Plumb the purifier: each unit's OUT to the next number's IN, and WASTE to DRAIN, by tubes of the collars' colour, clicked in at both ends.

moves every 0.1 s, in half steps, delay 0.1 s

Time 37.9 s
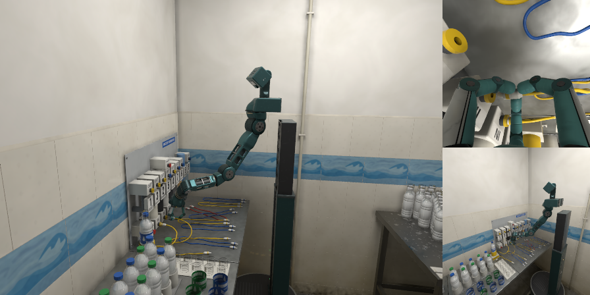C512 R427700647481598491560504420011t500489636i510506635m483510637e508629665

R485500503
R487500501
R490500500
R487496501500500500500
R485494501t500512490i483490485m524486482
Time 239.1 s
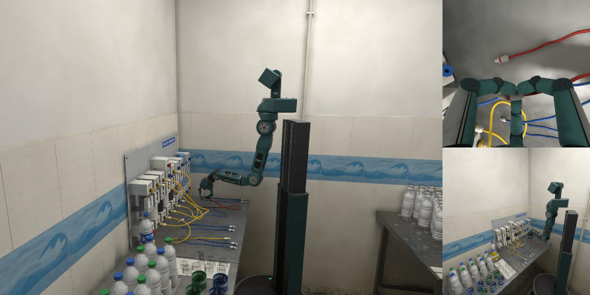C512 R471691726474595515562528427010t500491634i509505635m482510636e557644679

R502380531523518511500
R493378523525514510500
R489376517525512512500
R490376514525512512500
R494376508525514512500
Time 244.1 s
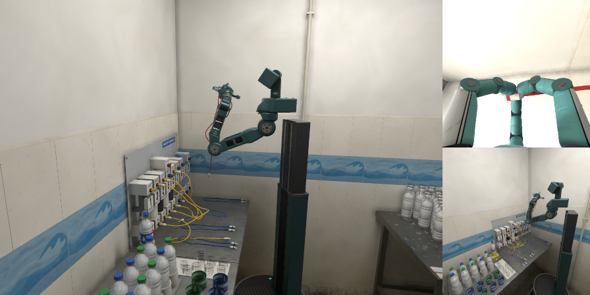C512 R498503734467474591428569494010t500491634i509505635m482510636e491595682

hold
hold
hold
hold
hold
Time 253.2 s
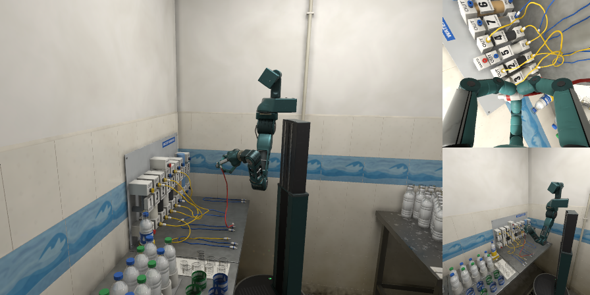C512 R496619630426561530512556418010t500491634i509505635m482510636e558639644

R472610427487470475500
R477610428487474475500
R481610426486476473500
R485608427484476474500
R488586441486480479500
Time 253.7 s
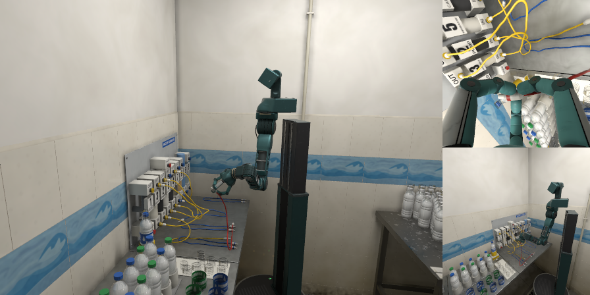C512 R490649611438578507543541419010t500491634i509505635m482510636e557640647

R492560458489486487500
R495528479494492494500
R497508492
hold
hold
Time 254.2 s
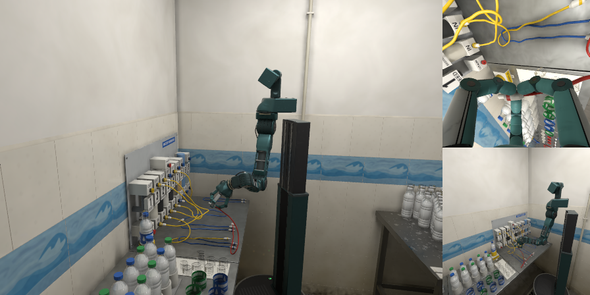C512 R489660603444583497553532421010t500491634i509505635m482510636e557640648

R500500500
B501500500
B509500500
B522500500
B538500497
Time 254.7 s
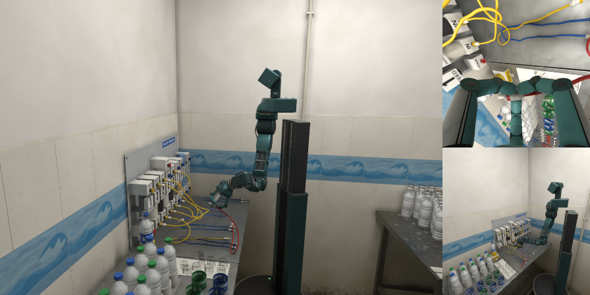C512 R488659601444583495554532422010t500491634i509505635m482510636e554640646

B551499491
B559499490
B560498492
R496502501499500498500 B555498493
B546498495
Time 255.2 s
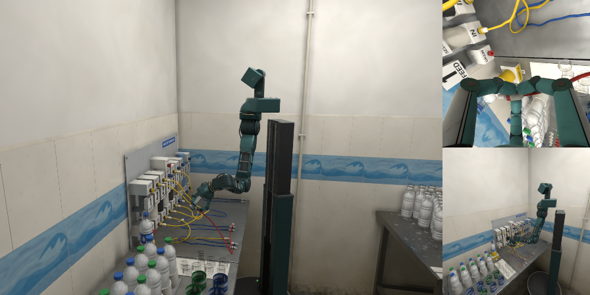C512 R458661595445583496554532422010t500491634i509505635m482510636e526640640

R506494506 B533498497
B516498498
hold
hold
hold
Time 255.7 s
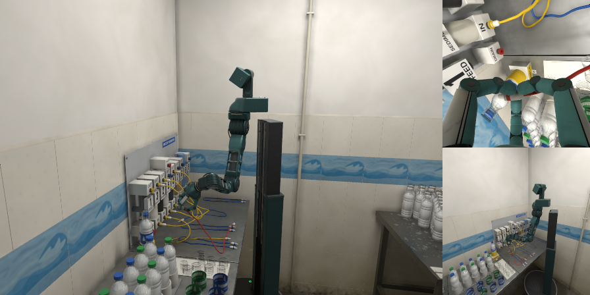C512 R449660595445583496553531421010t500491634i509505635m482510636e517640638

hold
hold
hold
hold
hold
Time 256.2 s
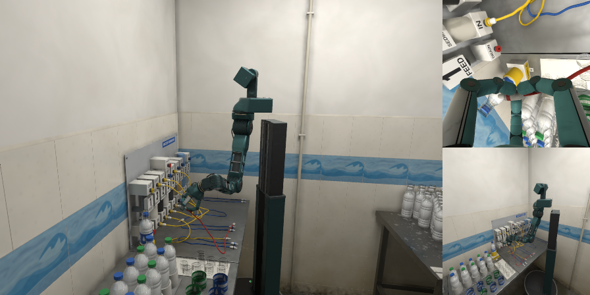C512 R451660593444583497553532421010t500491634i509505635m482510636e517640639

hold
hold
B500500500
hold
R502510493503502497500
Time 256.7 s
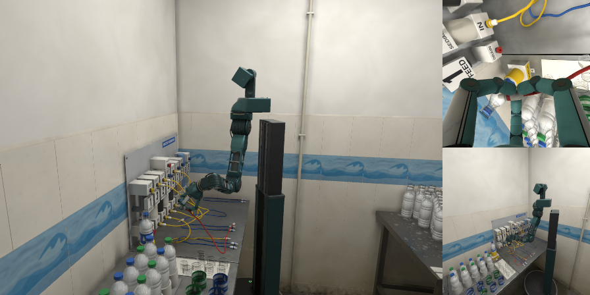C512 R450660594445583496553532421010t500491634i509505635m482510636e518640639

R507530483508504491500
R512554473514506485500
R518580466522510478500
R522592465527512474500
R522582467526512472500
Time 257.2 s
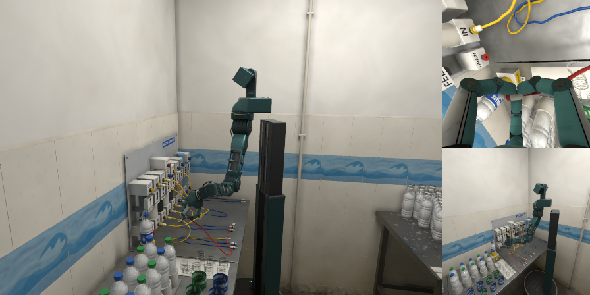C512 R455675588457590512552536423010t500491634i509505635m482510636e514635628

R521568468521510469500
R513560489516510473500
R499560528512508485500
R475562555504504492500
R440556559489500493500
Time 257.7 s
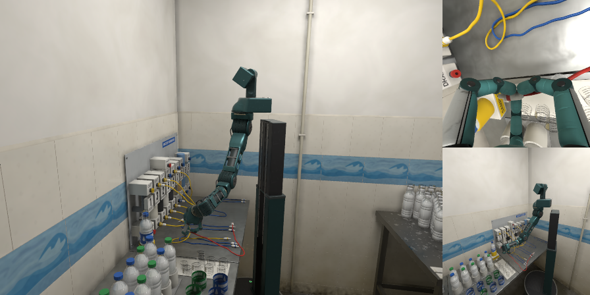C512 R457691589475593527553537423010t500491634i509505635m482510636e507627618

R411546550477496489500
R394538541470494487500
R389530534468494488500
R388520532467494490500
R400512528468496494500
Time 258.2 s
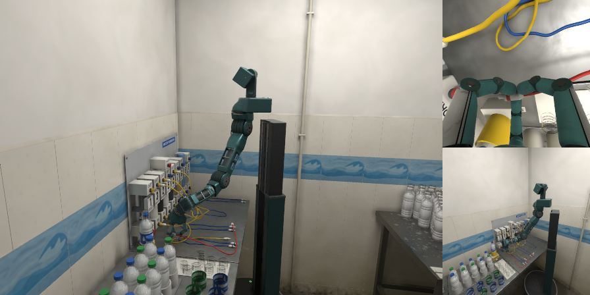C512 R432700599484599503558512420010t500491634i509505635m482510636e495629629

R422504525474498498500
R453502516484498501500
R479502507
R496502499
hold
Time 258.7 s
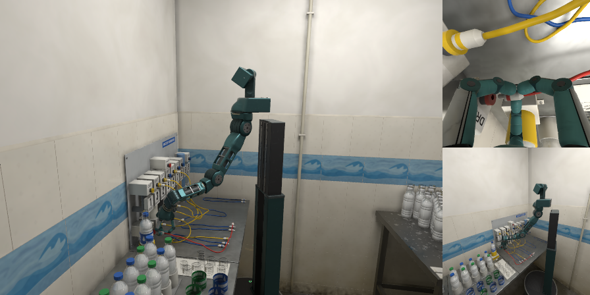C512 R420700603485598490560501420010t500491634i509505635m482510636e490629634

hold
hold
hold
hold
hold
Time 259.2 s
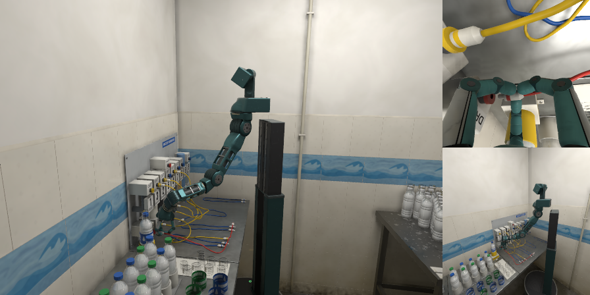C512 R421700602484598490560502420010t500491634i509505635m482510636e490628633

hold
hold
R498504501
hold
hold
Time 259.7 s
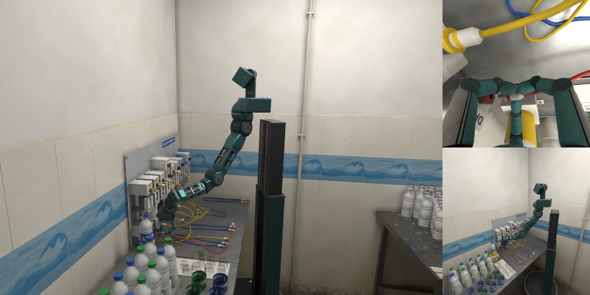C512 R421700602484598490560502420010t500491634i509505635m482510636e490628634

hold
R491502503498506501500
R484500503499510503500
R482500504
R484502501
R486502503
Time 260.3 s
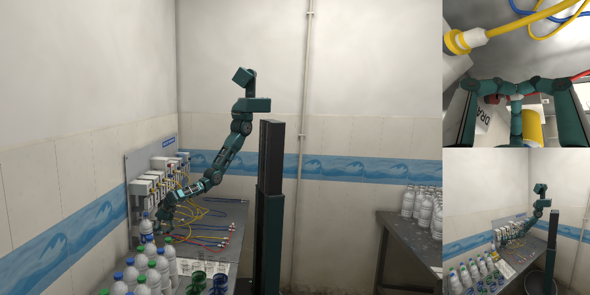C512 R418700603483598490556502417010t500491634i509505635m482510636e488627633

R490500501
R488498502
R486496503
R487496505
hold
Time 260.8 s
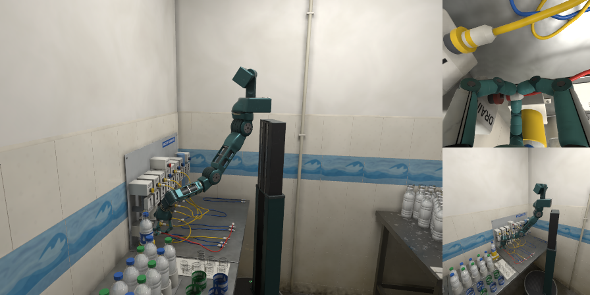C512 R417700603483598491556502417010t500491635i509505635m482510636e486625632

hold
R481498507
R477496506
R475496507
R470494506
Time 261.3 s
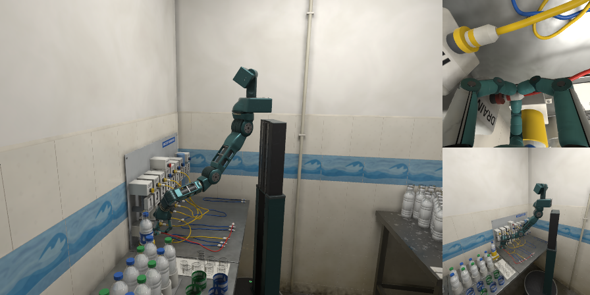C512 R416700603484598491557502418010t500492634i509505635m482510636e485624632

R465494508
R463494509
R465494508
R465494510t500512488i480488481m528484479
hold
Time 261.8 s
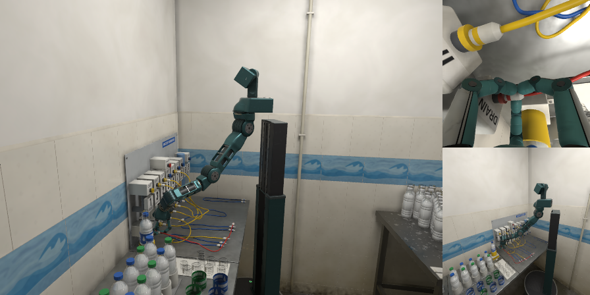C512 R415700603483598492556503417010t500492635i509505635m482510636e483623631

hold
hold
R477496508
R487498505
R496500501
R504502499
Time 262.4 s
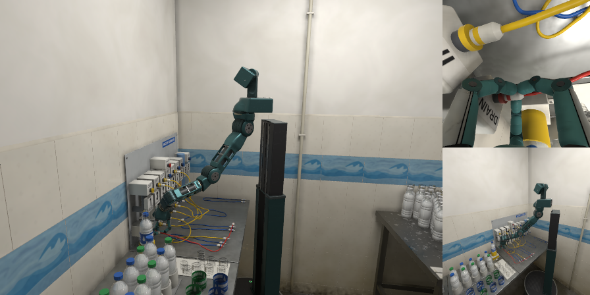C512 R415700603482598492556503417010t500492635i509505635m482510636e484624632

R504502501
R504502499
R504502499
hold
Rt500512488
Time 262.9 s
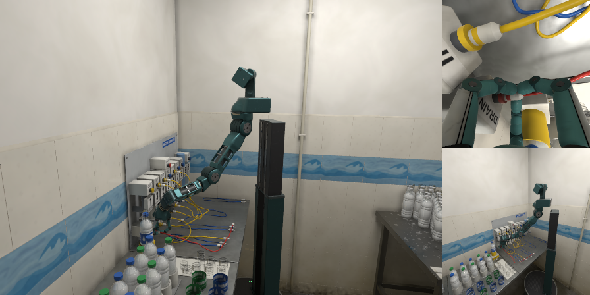C512 R415700603482598491556502417010t500492635i509505635m482510636e486625632

Rt500506492i487492487m522487485
R503502497500500500500t500494498i500500497m509495495
Rt500486502i510506501m499500500
R501502497t500485502i512507502m498501500
R498500501t500485503i513507503m497502500
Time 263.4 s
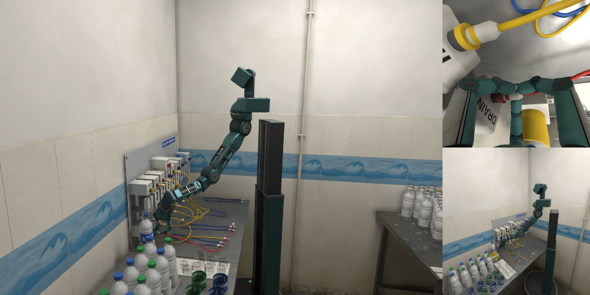C512 R415700602482598491556503417016t500486635i512507634m482510636e486624631

R496498501t500487502i510506503
R495494504t500490501i508504502m499501500
R496492506t500492500
R497486510t500495500
R501478510t500498500i501501500
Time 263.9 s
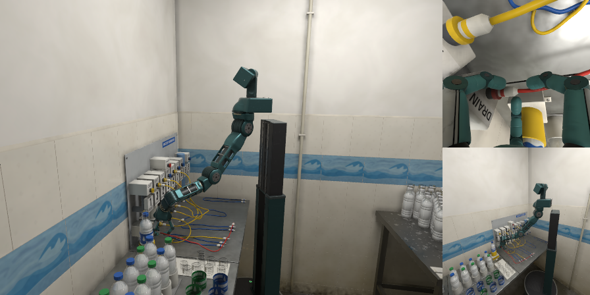C512 R416699601482598492556503417036t500473636i524514637m479512636e486625631

R510472509t500499501i499500500
R521472505t500502501i497498499
R517482500t500505500i496498499
Ri496498499
Rt500503499
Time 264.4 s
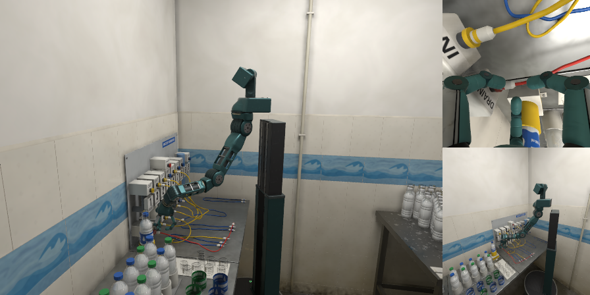C512 R419693603482598491556502417034t500474637i522513637m479512636e491629634

R502502493
R509500490t500501500
R529498479505494502500
R551498470510488505500
R577494459517480507500
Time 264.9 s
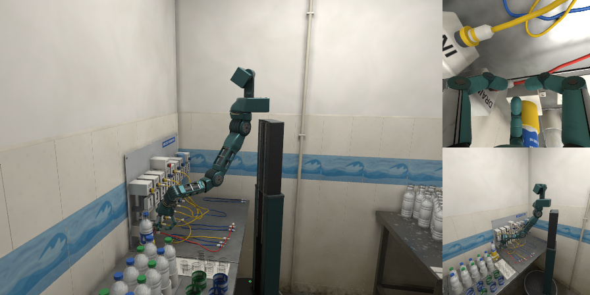C512 R422693601482598492558504419031t500477637i520512636m479512636e494630633

R598492453520474510500
R609484454521472512500
R613478461520472514500
R614470474519474517500
R612464487517474519500
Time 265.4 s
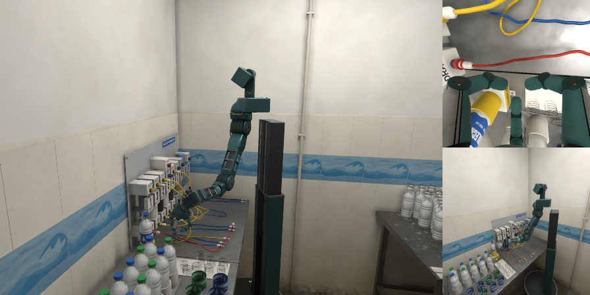C512 R447689590472596504573524436031t500477637i520512636m479512636e512637633

R606452501513476521500
R596442515512480521500
R578432537507486521500
R557426556503492520500
R535420570498500518500
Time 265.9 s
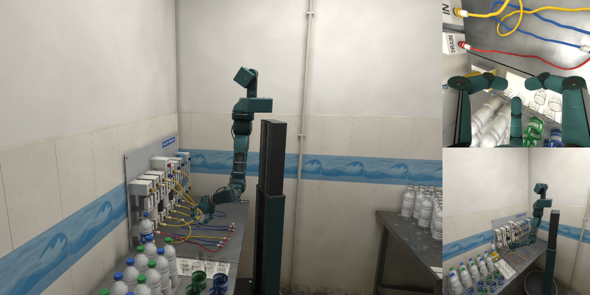C512 R473673592453588508576545453031t500477637i520512636m479512636e526643646

R514420578494508515500
R491424585493516511500
R474432589493524509500
R461442594492530507500
R455452596491532505500
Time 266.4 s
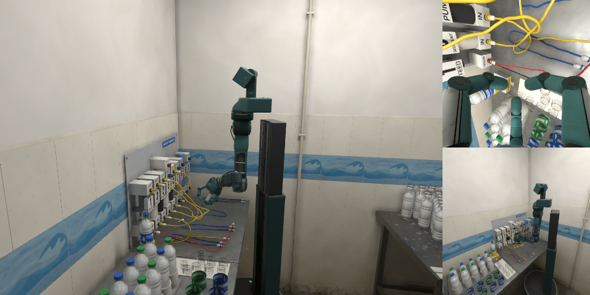C512 R474654613444582509565550442031t500477637i520512636m479512636e528645657

R461468583491526505500
R470482561495520504500
R483492531
R493498511500504500500
hold
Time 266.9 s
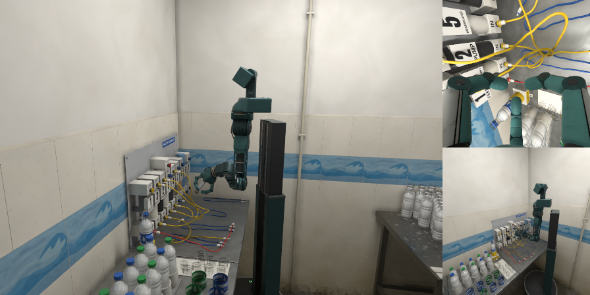C512 R467647629444581514552548430031t500477637i520512636m479512636e528645660

hold
hold
hold
R494502502
hold
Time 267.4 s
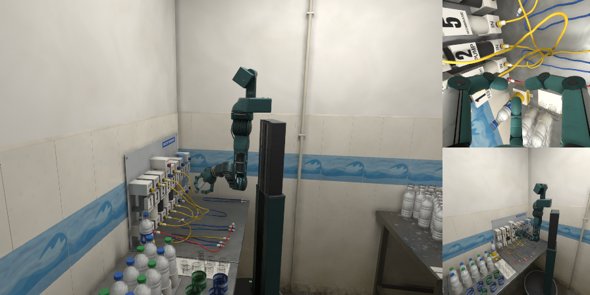C512 R467647628444581514552548430031t500477637i520512636m479512636e528645660

hold
hold
hold
hold
B499500497
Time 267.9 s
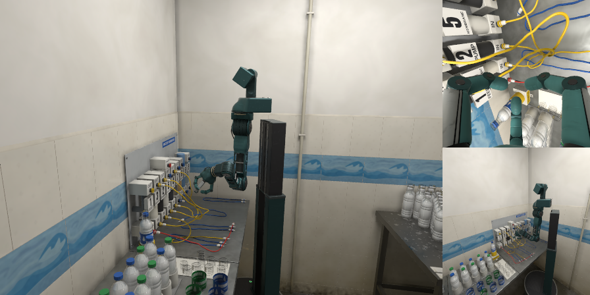C512 R467647628444581514552548430031t500477637i520512636m479512636e528645660

B496500487
B493500471
R497502503 B489500455
B485501442
R499502498500502500500 B482501433
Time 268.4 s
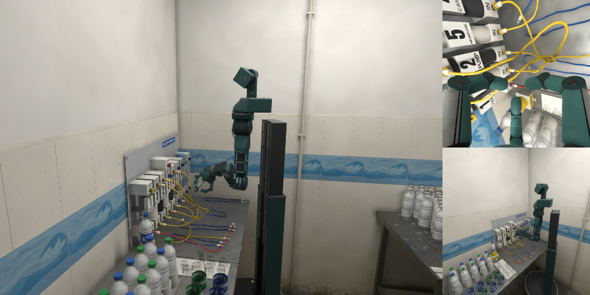C512 R466647638445582519546548425031t500477637i520512636m479512636e531645663

R504500494 B480502426
B479502423
B479502423
B480502426
B482501432
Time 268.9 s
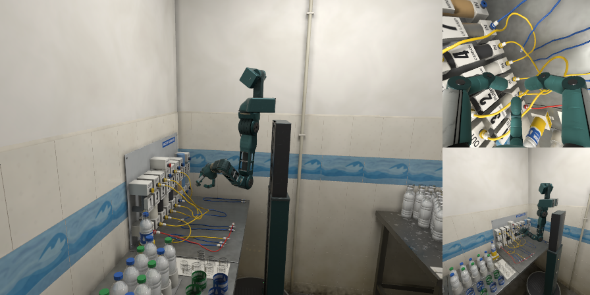C512 R472647660452581533524548416031t500477637i520512636m479512636e540645669

B485501442
B488501454
B492501466
B496501483
R501500493
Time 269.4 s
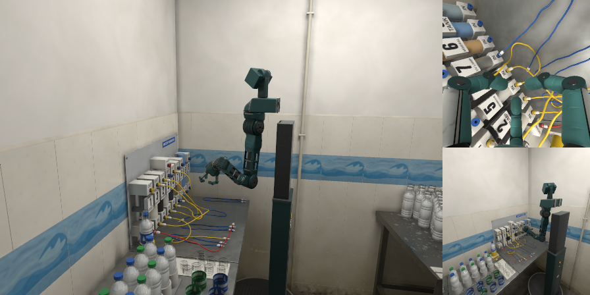C512 R477647676459582540509548413031t500477637i520512636m479512636e546645671

hold
R496500502
hold
hold
hold
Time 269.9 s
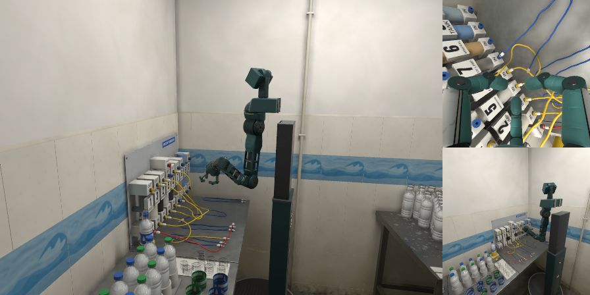C512 R477647676459582541509548413031t500477637i520512636m479512636e546645671

hold
hold
R499502502500498500500
hold
R502498507500502500500 B500500500
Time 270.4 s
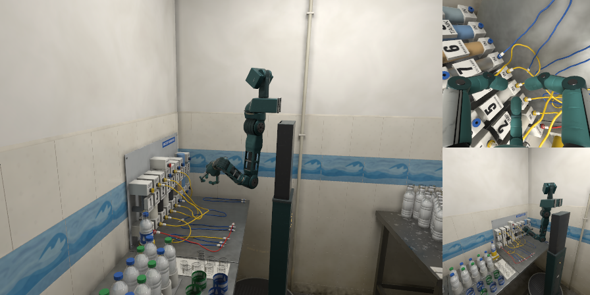C512 R477647676459581540509548413031t500477637i520512636m479512636e546645671

R507492529497512503500
R513490559495522506500
R524496592492534509500
R532504614490544512500
R541518622487550512500
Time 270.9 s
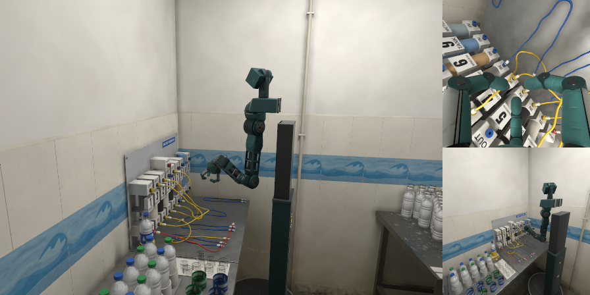C512 R481646689462581544491544411031t500477637i520512636m479512636e549645674

R545532617487554512500
R551546607487556512500
R555556602485558514500
R560560596484560513500
R563564593484562513500
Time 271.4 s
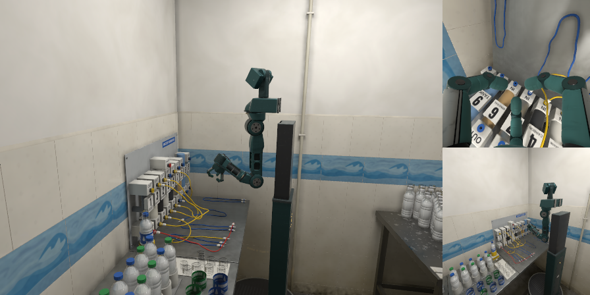C512 R494657718475584548446529421031t500477637i520512636m479512636e557645674

R567566591484564513500
R571566587484566515500
R572562582486566517500
R574562579486566517500
R577562576484564518500
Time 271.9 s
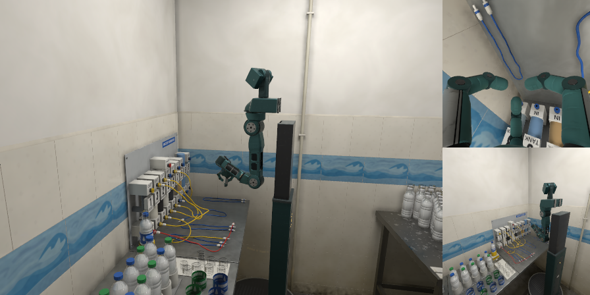C512 R513673740490589545408510461031t500477637i520512636m479512636e554645673

R578560572486564520500
R579558570486564522500
R581556569486564522500
R580558566486562525500
R576562562489562528500
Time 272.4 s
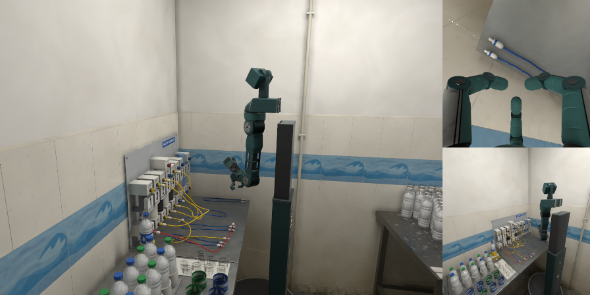C512 R533689757495593537402489516031t500477637i520512636m479512636e547645682

R568568558491560529500
R559570554491558529500
R540560539493546523500
R522546524496530517500
R508526509498514509500
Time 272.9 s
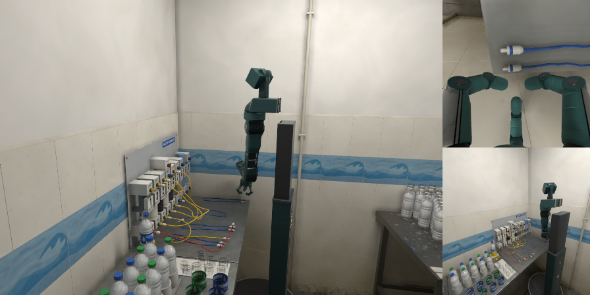C512 R548705770489594533425470559031t500477637i520512636m479512636e548643696

hold
hold
hold
R500500500
hold
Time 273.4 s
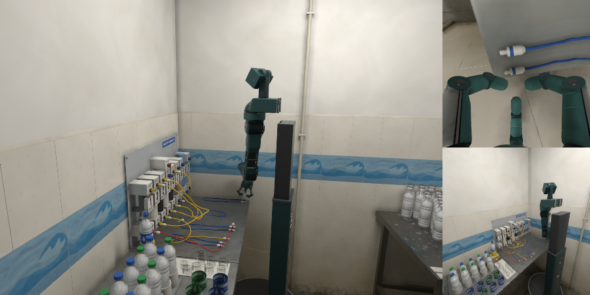C512 R548707771488594533428468562031t500477637i520512636m479512636e549642697

hold
R501498498
hold
hold
R500500500
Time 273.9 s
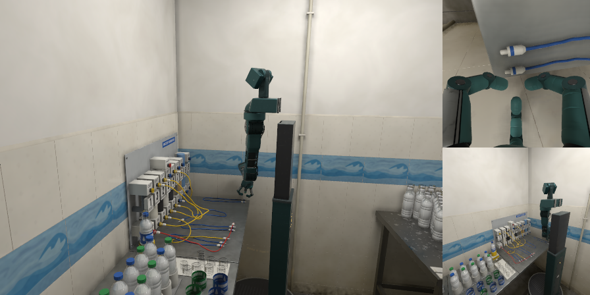C512 R549707771488594533428469562031t500477637i520512636m479512636e549642697

hold
R495510503494504495500
R486524504483506483500
R479534506477508475500
R477538509474508472500
